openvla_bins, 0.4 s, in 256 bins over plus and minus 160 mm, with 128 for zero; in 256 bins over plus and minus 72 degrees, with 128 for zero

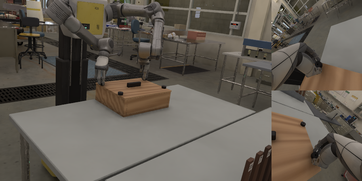R -194 -49 1442, -11 96 28, -12 26 -96, 22, tips 15 30 134, 26 68 136, 7 69 135, -11 45 65. L 59 -86 1643, -10 94 33, -11 32 -94, 22, tips 15 -32 134, 26 -70 136, 7 -70 135, -11 -45 66. Base. Camera 529, 10 -95 -30

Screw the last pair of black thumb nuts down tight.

128 128 128 128 127 128 55 128 123 129 129 131 129 128 130 128 128 128 128 128 128 128 128 128 128 56 127 133 129 128 126 129 128 127 129 128 128 128 128 128 128
